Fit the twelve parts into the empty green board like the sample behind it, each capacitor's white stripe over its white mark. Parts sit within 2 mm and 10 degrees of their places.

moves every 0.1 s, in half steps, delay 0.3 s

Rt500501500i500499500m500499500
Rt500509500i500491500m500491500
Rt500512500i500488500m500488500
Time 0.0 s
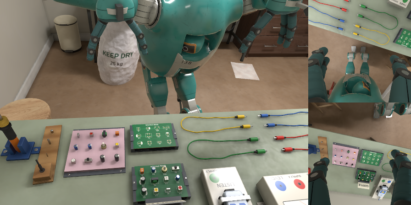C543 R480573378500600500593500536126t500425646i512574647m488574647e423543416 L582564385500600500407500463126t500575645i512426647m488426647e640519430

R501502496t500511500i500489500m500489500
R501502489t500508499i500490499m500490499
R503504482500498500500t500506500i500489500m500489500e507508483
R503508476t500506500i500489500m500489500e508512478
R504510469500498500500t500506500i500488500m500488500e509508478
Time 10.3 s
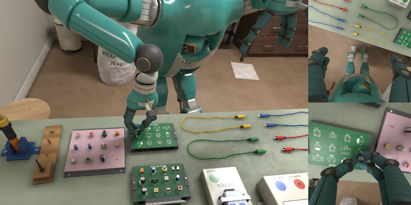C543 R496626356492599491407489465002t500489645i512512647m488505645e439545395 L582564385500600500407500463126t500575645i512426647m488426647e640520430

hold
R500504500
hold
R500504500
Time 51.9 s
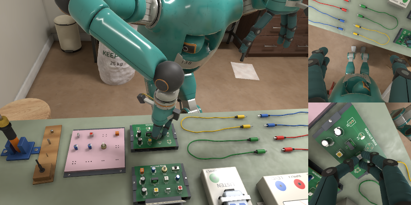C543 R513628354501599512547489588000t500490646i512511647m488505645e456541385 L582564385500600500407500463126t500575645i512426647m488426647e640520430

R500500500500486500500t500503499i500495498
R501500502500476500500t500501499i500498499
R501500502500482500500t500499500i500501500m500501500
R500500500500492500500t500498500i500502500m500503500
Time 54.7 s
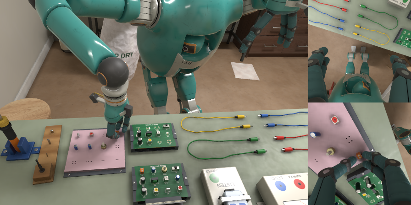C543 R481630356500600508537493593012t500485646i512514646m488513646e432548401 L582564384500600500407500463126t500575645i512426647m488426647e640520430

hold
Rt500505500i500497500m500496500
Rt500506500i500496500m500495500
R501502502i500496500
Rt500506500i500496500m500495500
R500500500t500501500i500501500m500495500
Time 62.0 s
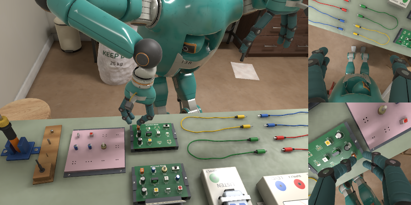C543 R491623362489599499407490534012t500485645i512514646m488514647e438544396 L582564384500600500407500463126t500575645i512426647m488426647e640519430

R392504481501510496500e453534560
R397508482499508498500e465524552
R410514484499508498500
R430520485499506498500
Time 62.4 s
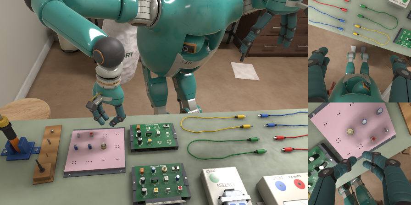C543 R470622358492600500409493540012t500485645i512514646m488514647e425552409 L582564384499600500407499463126t500575645i512426647m488426647e640519430

R454522490500504500500
R475522496
R491520499
R498520501
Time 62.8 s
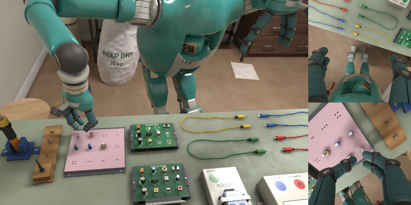C543 R452625355494600500411495545012t500485645i512514646m488514647e419556418 L582564385500600500407500463126t500575645i512426647m488426647e640519430

R502516499
R500512500
R500508500
hold
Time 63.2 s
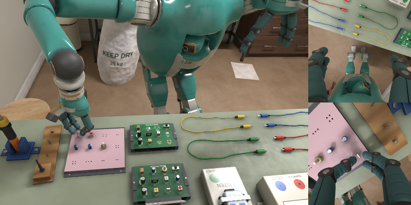C543 R450630355494600500411494546012t500485645i512514646m488514647e419557418 L582564385500600500407500463126t500575645i512426647m488426647e640519430

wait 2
R500502500t500505500i500495500m500495500
hold
R500502500t500505500i500495500m500495500
Rt500505500i500495500m500495500
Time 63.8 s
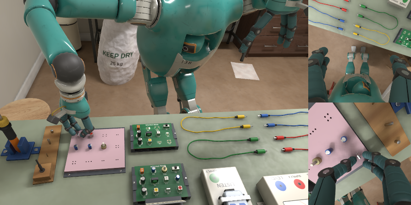C543 R450631355494600500411494546012t500485645i512514646m488514647e419557418 L582564385500600500407500463126t500575645i512426647m488426647e640519430

Rt500505500i500495500m500495500
Rt500501499i500499499m500499499
Rt500503498i500497498m500498498
Rt500504497i500496497m500498498
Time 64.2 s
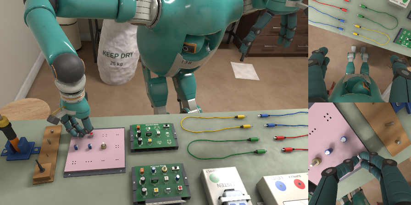C543 R450632355494600500411494546000t500491646i512508647m488508647e419556418 L582564385500600500407500463126t500575645i512426647m488426647e640519430

Rt500505498i500496498m500497499
R500498500
R500492500i500496499m500499500
R500486500t500503499
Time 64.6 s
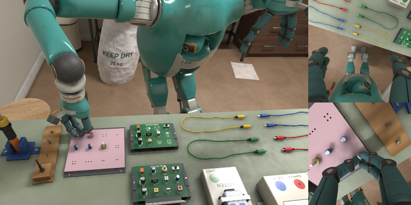C543 R450632355494600500411494546000t500493645i512508646m488505645e419556418 L582564384500600500407500463126t500575645i512426647m488426647e640519430

R502476499
R506466498500504500500
R520464497500516500500
R539464496499530498500
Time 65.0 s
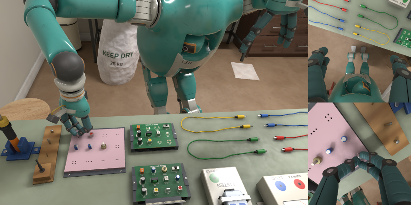C543 R450630355494600500411494546000t500493645i512508646m488504645e419557418 L582564384500600500407500463126t500575645i512426647m488426647e640519430

R567472492501552497500
R593482488501572497500
R608492487502584499500
R614498487504590499500
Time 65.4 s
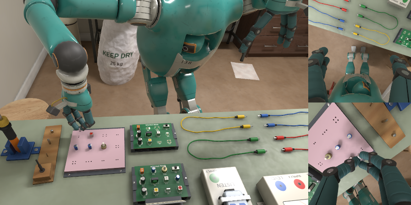C543 R454623354494600501417495556000t500493645i512508646m488504645e420556416 L582564385500600500407500463126t500575645i512426647m488426647e640519430

R618500486504594499500
R618502486503594501500e577466434
R616504487505594503500
R612508488505592503500
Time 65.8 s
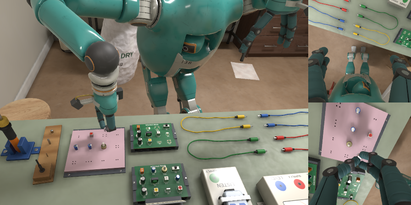C543 R476620352497600506462494592000t500493645i512508646m488504645e431547403 L582564384500600500407500463126t500575645i512426647m488426647e640519430

R597510489503580503500
R577516491505564503500
R549516494503542501500
R525516498500520500500
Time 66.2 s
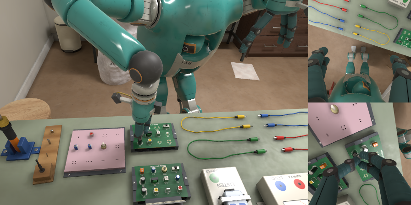C543 R501621348500599510530490595000t500493645i512508646m488504645e449540389 L582564384500600500407500463126t500575645i512426647m488426647e640520430

R508514499500508500500e503508495
R502512499
R499510498
R500508500
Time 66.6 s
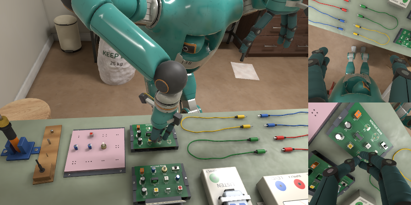C543 R513624347502599512560489580000t500493645i512508646m488504645e460539384 L582564384500600500407500463126t500575645i512426647m488426647e640520430

hold
R500502500
R500502500i500495498
hold
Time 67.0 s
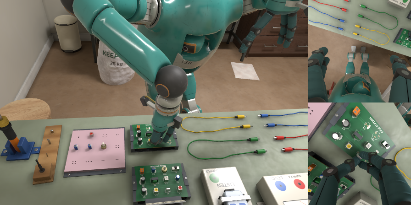C543 R514626347501599513561489579000t500493645i512508646m488504645e460540383 L582564384500600500407500463126t500575645i512426647m488426647e640519430

hold
hold
R500502500500496500500
R500504500500492500500
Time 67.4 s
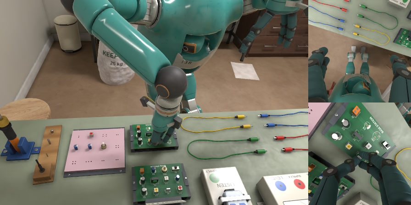C543 R514626347501599513560489579000t500493645i512508646m488504645e460540383 L582564384500600500407500463126t500575645i512426647m488426647e640519430

R501504502500490500500
R501504502
R500504500
R500504500
R500504500
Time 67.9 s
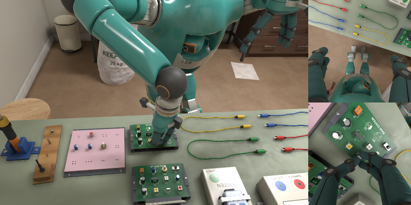C543 R514627347501599513557489582000t500493645i512508646m488504645e460540383 L582564384500600500407500463126t500575645i512426647m488426647e640519430

R500504500
R500504500
R500506500
hold
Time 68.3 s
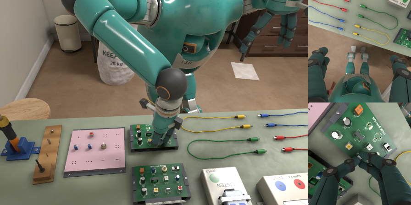C543 R514628347501599513556489582000t500493645i512508646m488504645e461541382 L582564384500600500407500463126t500575645i512426647m488426647e640519430

hold
hold
hold
hold
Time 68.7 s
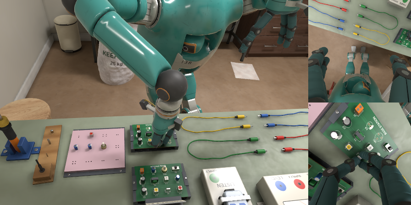C543 R514629347501599513556489582000t500493645i512508646m488504645e461541382 L582564385500600500407500463126t500575645i512426647m488426647e640519430

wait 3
R501500502500480500500t500502500i500496499
R501500502500462500500t500501500i500499500
R503500501500472500500t500499500i500501500m500501500
Rt500498499i500502499m500503500
Rt500496499i500504499m500504500
Rt500497500i500503500
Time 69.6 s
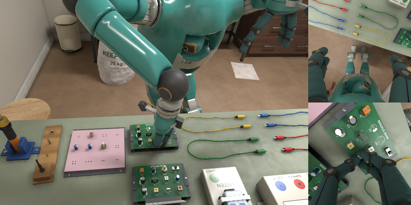C543 R514629347499599512542489590000t500493645i512508647m488504645e461541382 L582564385500600500407500463126t500575645i512426647m488426647e640519430

R500496500t500497500m500503500
R500490500t500498501m500503501
R498484501m500503501
R496480499
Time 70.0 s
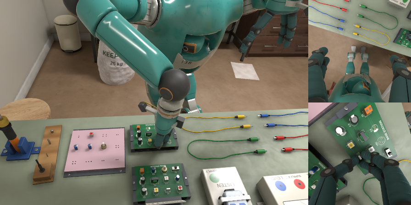C543 R514629347499599512540489591003t500489645i512511646m488508645e462541382 L582564385500600500407500463126t500575645i512426647m488426647e640519430

R484476497499506496500m500502501
R467476496496512493500
R439480495494522487500
R419486491492530484500
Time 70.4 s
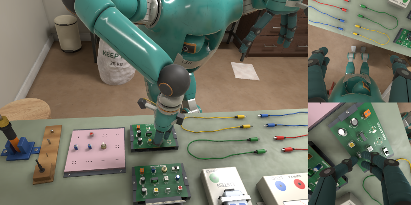C543 R513626347499599512541489591007t500487645i512512646m488510646e461540383 L582564384500600500407500463126t500575645i512426647m488426647e640519430

R404494490491534480500t500499500
R399500489491536478500
R399504489494536477500
R401508489496534476500
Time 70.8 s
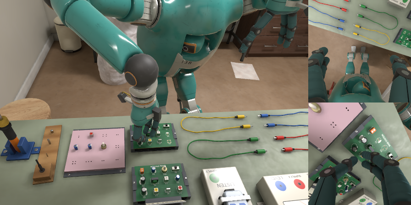C543 R500621346511599506555489582007t500487645i512512646m488511647e446541390 L582564384499600500407499463126t500575645i512426647m488426647e640519430

R414512489497530478500
R430516492497526484500e466520545
R456518496499516490500e482510527
R478518499501508496500e493504511
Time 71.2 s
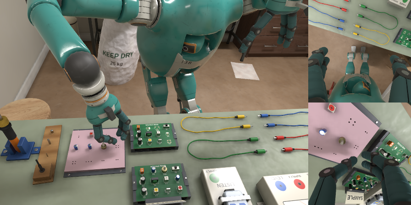C543 R479623343529596497572480566008t500487646i512512646m488511647e427550406 L582564385499600500407499463126t500575645i512426647m488426647e640519430

R493516498
R497516499500500500500
R500514500
R500510500
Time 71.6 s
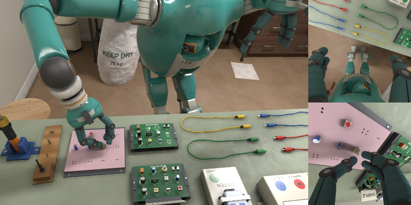C543 R471626343535593493577475558008t500487646i512512646m488511647e422554413 L582564385500600500407500463126t500575645i512426647m488426647e640519430

R500506500
R500504500
hold
hold
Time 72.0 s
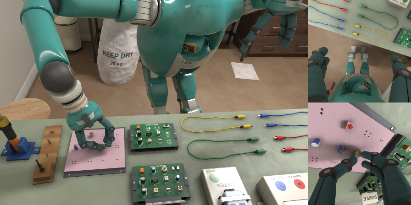C543 R470629342535593493577475559008t500487646i512512646m488511647e422553412 L582564385500600500407500463126t500575645i512426647m488426647e640519430

hold
R503500501t500505500i500495500m500495500
hold
Rt500505500i500495500m500495500
Rt500505500i500495500m500496500
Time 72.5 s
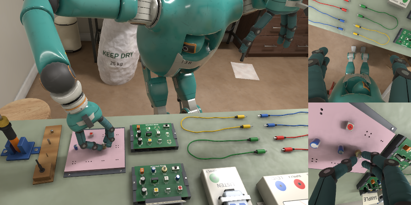C543 R470629343535593493577476559008t500487646i512512647m488511647e422553412 L582564385500600500407500463126t500575645i512426647m488426647e640519430

Rt500503499i500498499m500498499
Rt500505497i500496497m500497498
Rt500504497i500496497
Rt500506498i500493498m500496499
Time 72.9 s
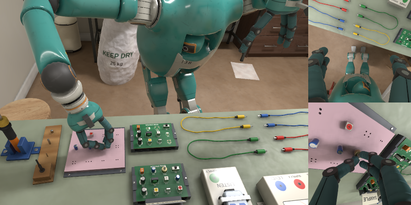C543 R471629343535593493577476559000t500492646i512508647m488506647e422553412 L582564385500600500407500463126t500575645i512426647m488426647e640519430

hold
hold
R500494500
R500486500
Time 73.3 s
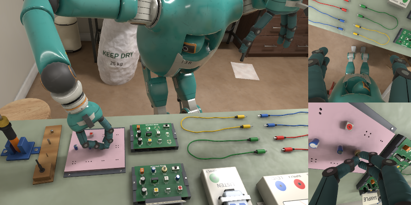C543 R471629343535593493577476559000t500492645i512508647m488503645e422553412 L582564384500600500407500463126t500575645i512426647m488426647e640519430

R503476501
R505470503
R515466506500502500500
R530466513500504500500
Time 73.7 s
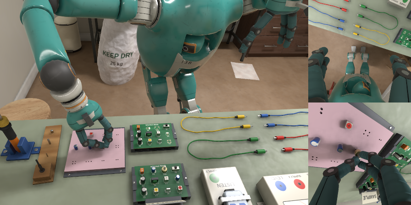C543 R471628343535593493577476559000t500492646i512508647m488502646e422554412 L582564384500600500407500463126t500575645i512426647m488426647e640519430

R553472527500508500500
R573482535500510500500
R585492541500512500500
R590498544500512500500
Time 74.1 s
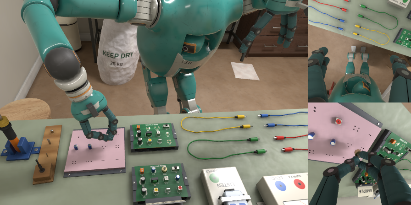C543 R474621344535593492578476557000t500492646i512508647m488502646e421554414 L582564384500600500407500463126t500575645i512426647m488426647e640519430

R593504545499512498500
R590506544501512497500
R578512539501510497500
R563514532502508499500
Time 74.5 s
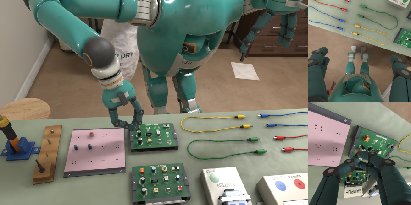C543 R491619352534594489583476551000t500492646i512508647m488502646e422553412 L582564385500600500407500463126t500575645i512426647m488426647e640519430

R540516520502506499500
R520514510
R506514504
R500514500
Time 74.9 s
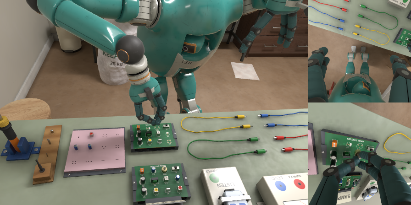C543 R510621361533593487587476544000t500492646i512508647m488502646e428549406 L582564385500600500407500463126t500575645i512426647m488426647e640519430

R500510500
R500508500
hold
R499502498
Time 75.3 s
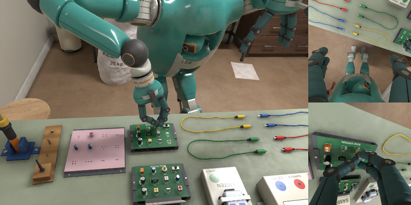C543 R511624362533593487587475543000t500492646i512508647m488502646e430548404 L582564385500600500407500463126t500575645i512426647m488426647e640519430

hold
hold
hold
R500502500500504500500
